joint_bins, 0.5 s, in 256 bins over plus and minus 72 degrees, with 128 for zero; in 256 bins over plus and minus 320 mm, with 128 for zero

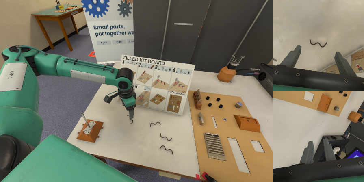R joints 135 98 -112 118 -94 76 -111, 497 -524 1093, 60 7 -80, 58 65 49, 24. L joints 93 56 -105 125 84 -78 31, 456 235 876, 0 -1 -100, 63 77 -1, 83. Torso joints 590. Base. Camera 128 33 1385, 65 30 -70, 42 -91 0

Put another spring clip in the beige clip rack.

132 133 126 126 127 127 118 56 118 126 123 124 116 136 129 193 128 128 128 128
